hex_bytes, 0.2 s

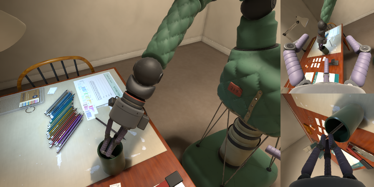R -105 432 275, -48 73 -48, 35 67 66, 10. L 239 233 201, -65 7 76, 76 10 64, 102. Camera 552, -2 64 77, 100 3 0

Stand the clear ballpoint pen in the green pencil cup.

800800800800800800B2A800800800800800800000
